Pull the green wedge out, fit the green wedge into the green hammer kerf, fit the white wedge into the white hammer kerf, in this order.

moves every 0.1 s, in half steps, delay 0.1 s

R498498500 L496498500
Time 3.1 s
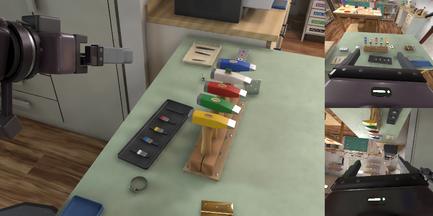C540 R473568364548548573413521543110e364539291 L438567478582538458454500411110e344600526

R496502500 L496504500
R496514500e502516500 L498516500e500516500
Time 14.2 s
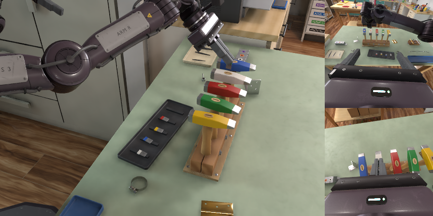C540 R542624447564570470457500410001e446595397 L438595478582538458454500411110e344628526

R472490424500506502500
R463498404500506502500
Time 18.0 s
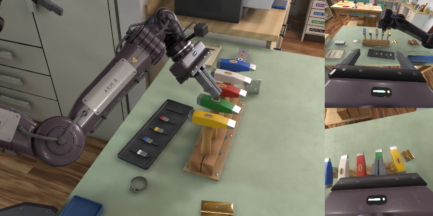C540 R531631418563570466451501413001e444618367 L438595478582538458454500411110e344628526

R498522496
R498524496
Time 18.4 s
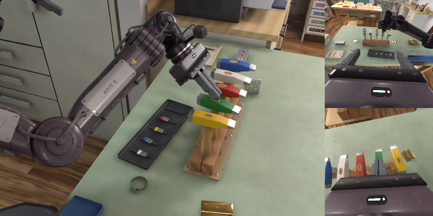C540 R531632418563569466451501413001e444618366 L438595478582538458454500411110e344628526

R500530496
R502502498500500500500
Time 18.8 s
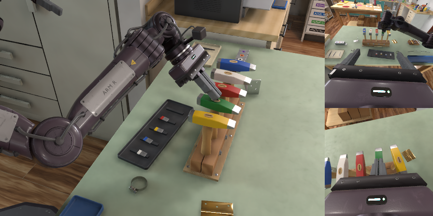C540 R531633418564569465451501413001e444618366 L438595478582538458454500411110e344628526

hold
hold
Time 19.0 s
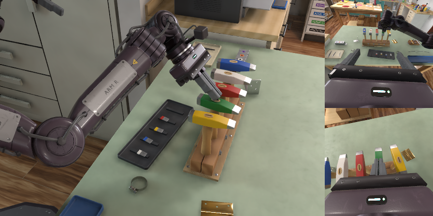C540 R531633418562570465451500413001e444618367 L438595478582538458454500411110e344628526

hold
R498498496
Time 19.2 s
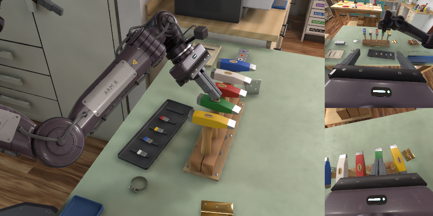C540 R531633418562570466451501413001e444618367 L438595478582538458454500411110e344628526

R498496496500500502500
hold
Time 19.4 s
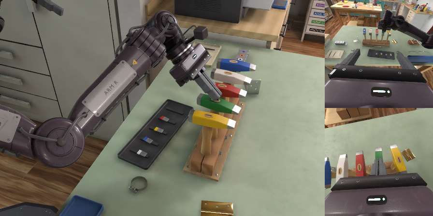C540 R531633418562570466451501413001e444618367 L438595478582538458454500411110e344628526

R498494498
hold
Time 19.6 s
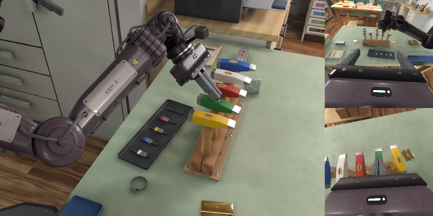C540 R531633418562571465451500413001e444618367 L438595478582538458454500411110e344628526

R498494498500498498500
hold
hold
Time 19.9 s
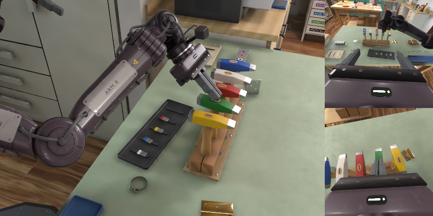C540 R531633418562571466451500413001e444618367 L438595478582538458454500411110e344628526

R498496498500500500516
hold
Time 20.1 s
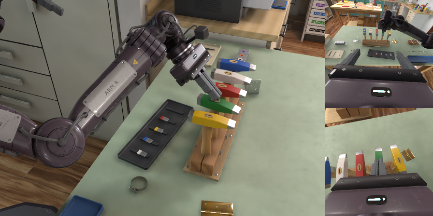C540 R531633418562571466452500412001e444618367 L438595478582538458454500411110e344628526

R498498498
hold
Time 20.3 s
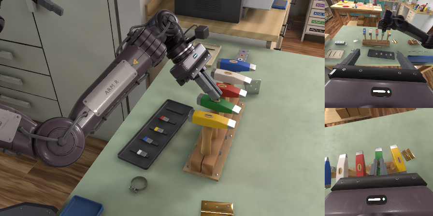C540 R531632418562571466452500413013e444618367 L438595478582538458454500411110e344628526

hold
R498498496500500500512
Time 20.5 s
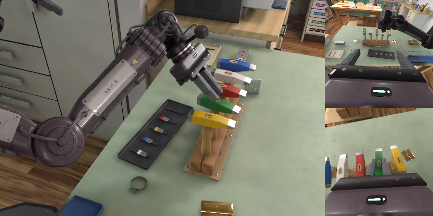C540 R531632418562571466452500412017e444618367 L438595478582538458454500411110e344628526

R490482501
R479464508
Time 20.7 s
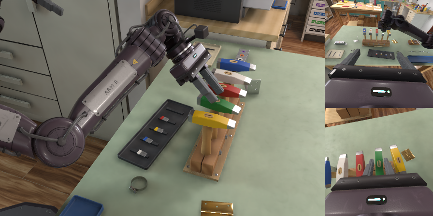C540 R530632418562571466452500413029e444618367 L438595478582538458454500411110e344628526

R453462516504492498500
R431474517510480497500
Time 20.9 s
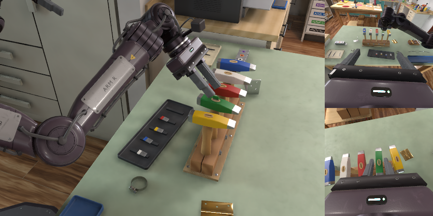C540 R528627420562571467452501412029e444618368 L438595478582538458454500411110e344628526

R425496512516466495500
R426512507520456495500
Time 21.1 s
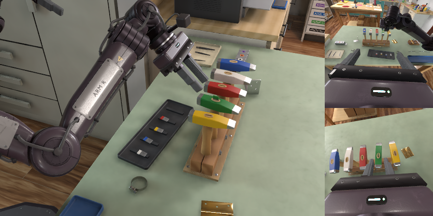C540 R519626422566571476462505408029e442622365 L438595478582538458454500411110e344628526

R426528502522454494500
R422540498518462493500
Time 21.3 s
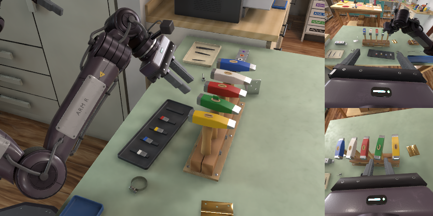C540 R511628423570571494479514403029e434631360 L438595478582538458454500411110e344628526

R415550494508484495500
R413558492498508500500
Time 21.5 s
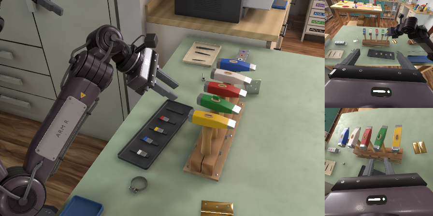C540 R502633423572569507491519402029e423639354 L438595478582538458454500411110e344628526

R419564492488528503500
R429568487480540503500
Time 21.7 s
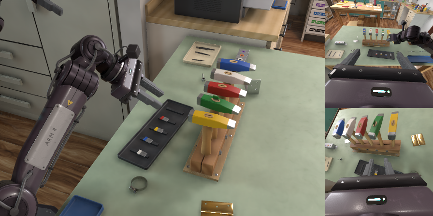C540 R493639422572569501485517403029e422639346 L438595478582538458454500411110e344628526

R432576481476546506500
R434582479478546506500
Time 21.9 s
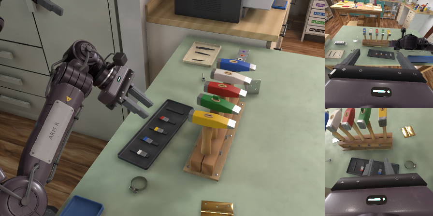C540 R485647421570569485470509405029e428633343 L438595478582538458454500411110e344628526

R447578482484532503500
R463568483492516501500
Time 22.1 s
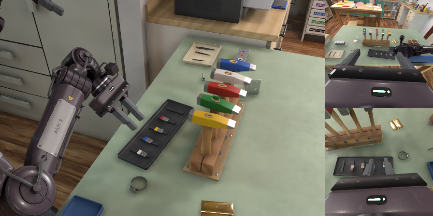C540 R479656419565569469455502411029e431632346 L438595478582538458454500411110e344628526

R481552487
R493534490
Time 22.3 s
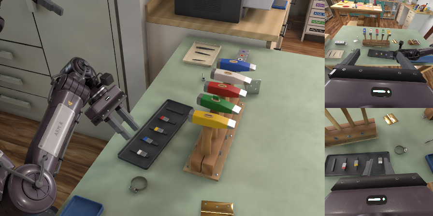C540 R475663417564568464452500413029e431632347 L438595478582538458454500411110e344628526

R498518496
hold
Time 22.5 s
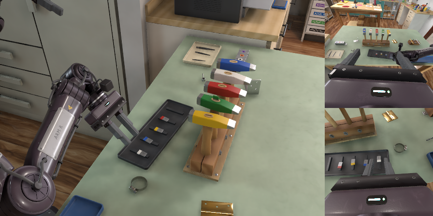C540 R475667417564568464451500413029e431632346 L438595478582538458454500411110e344628526

hold
hold
hold
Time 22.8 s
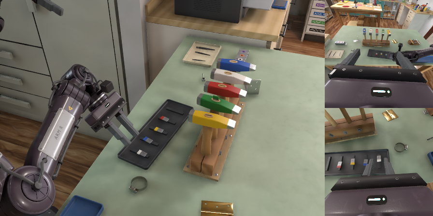C540 R475667417564568464452500413029e430632346 L438595478582538458454500411110e344628526

hold
R500498500
R502498500
R502498500
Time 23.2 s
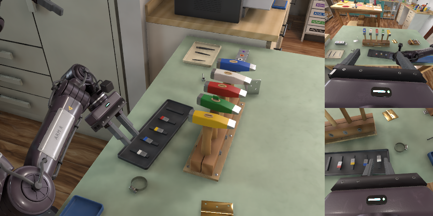C540 R475667417564568465452500413029e430632346 L438595478582538458454500411110e344628526

hold
hold
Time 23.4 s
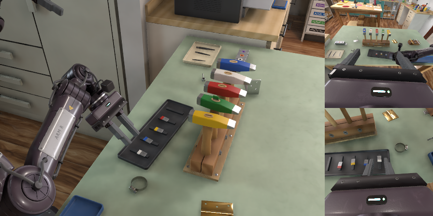C540 R476667417564568464451500413029e430632347 L438595478582538458454500411110e344628526

hold
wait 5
R506512494500500500495
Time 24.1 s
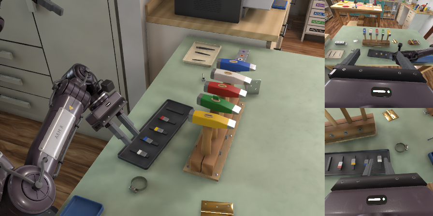C540 R476667417564568465452500413029e430632347 L438595478582538458454500411110e344628526

R511522489
R515528487
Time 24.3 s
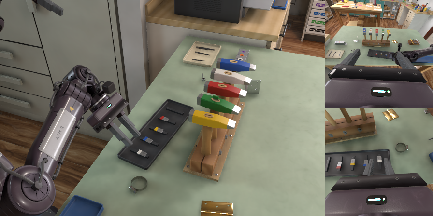C540 R476669417564568464451500413029e430632346 L438595478582538458454500411110e344628526

R513526487
R507522491
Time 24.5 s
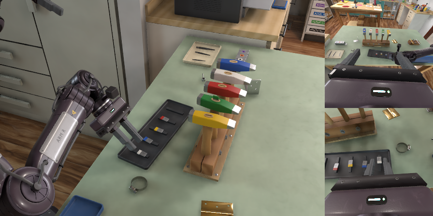C540 R478672415564568464451500413024e430632346 L438595478582538458454500411110e344628526

R502518496
R498516498
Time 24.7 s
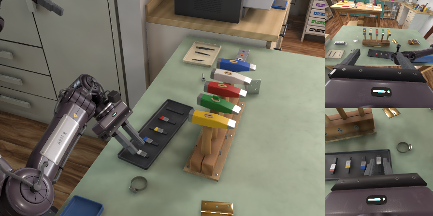C540 R479674415564568464451500413024e430632345 L438595478582538458454500411110e344628526

R498514500
hold
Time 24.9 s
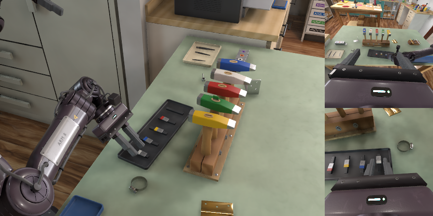C540 R479676415564568464452500413024e430632345 L438595478582538458454500411110e344628526

R500502498
R498500498500502500475
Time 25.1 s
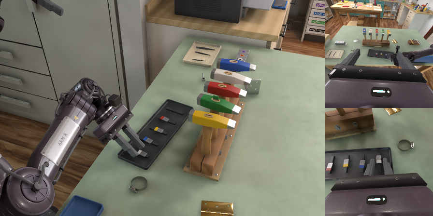C540 R479677415564568464452500413024e430632345 L438595478582538458454500411110e344628526

hold
hold
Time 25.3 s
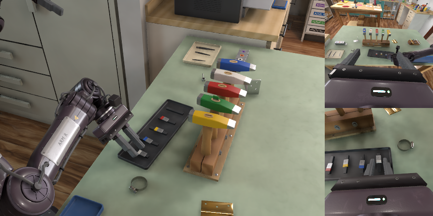C540 R479677415564568464451500413024e430632345 L438595478582538458454500411110e344628526

R500498498
hold
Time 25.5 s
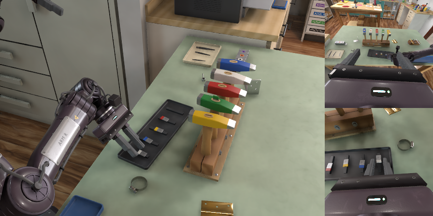C540 R479677415564568464451500413016e430632346 L438595478582538458454500411110e344628526

hold
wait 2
R500480500
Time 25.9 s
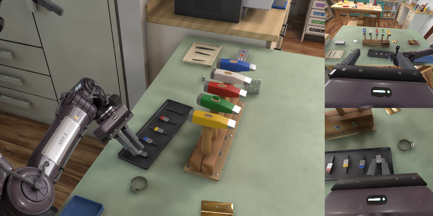C540 R479677415564568464451500413013e430632346 L438595478582538458454500411110e344628526

R502456502502500500500
R507428512512500497500
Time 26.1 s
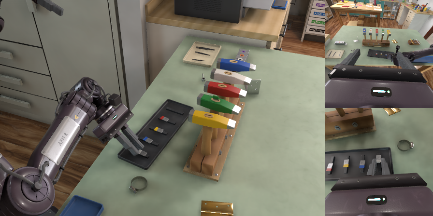C540 R479675415564568464451500413013e430632346 L438595478582538458454500411110e344628526

R514410523523502492500e500500502
R522402530537502481500e508490495
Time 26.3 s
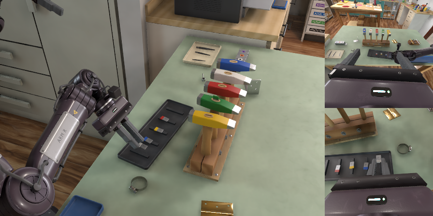C540 R480668416564569467451503413013e430632345 L438595478582538458454500411110e344628526

R529404536546500473500
R535412536550496468500
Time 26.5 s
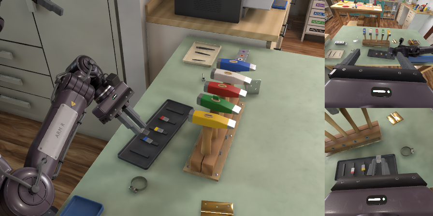C540 R482657420568569475451518415013e431631345 L438595478582538458454500411110e344628526

R537424535552494468500
R539432533554492470500
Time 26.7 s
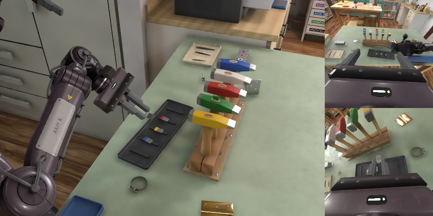C540 R486647424576564488455539420013e434627342 L438595478582538458454500411110e344628526

R543434533556490472500
R547440535557488480500
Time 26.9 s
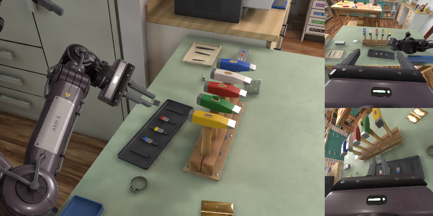C540 R490640428583556503463559429013e437621337 L438595478582538458454500411110e344628526

R549444534555488490500
R542454529548490500500
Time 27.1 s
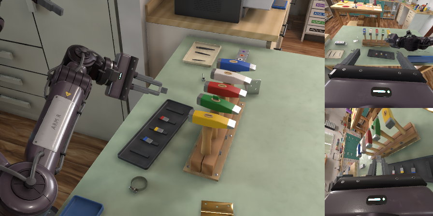C540 R496633432587546517471576442013e439615333 L438595478582538458454500411110e344628526

R538464523539494507500e461562517
R535472517531496512500
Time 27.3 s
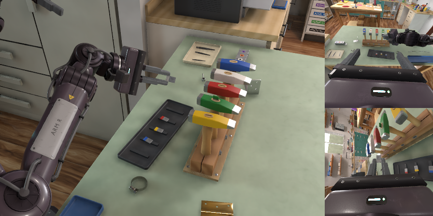C540 R501628436586542529473586456013e435620333 L438595478582538458454500411110e344628526

R537474515529498518500
R537480513530500526500
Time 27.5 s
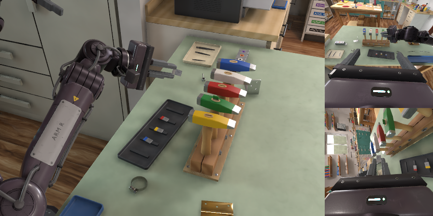C540 R505625438584542535470589466013e431627336 L438595478582538458454500411110e344628526

R537480511528502530500
R539482511527506534500
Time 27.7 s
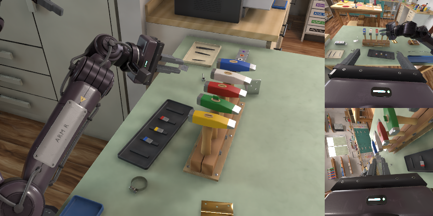C540 R509622440579545541461589476013e426635346 L438595478582538458454500411110e344628526

R539484511525508538500e500506638
R541484511525510542500e505480650
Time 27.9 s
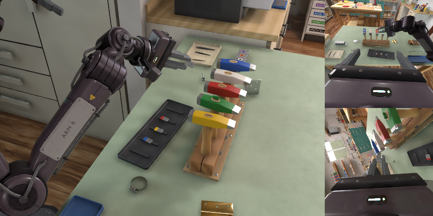C540 R514621441574551544449585486013e424639361 L438595478582538458454500411110e344628526

R543484511526512548500e509456650
R541490513526514552500
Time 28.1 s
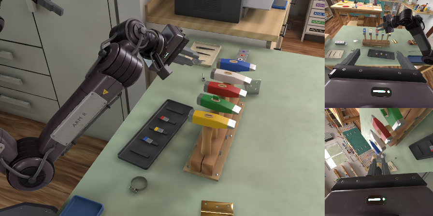C540 R519619443567558547436577496013e424638377 L438595478582538458454500411110e344628526

R541492511524518552500
R545494507524520552500
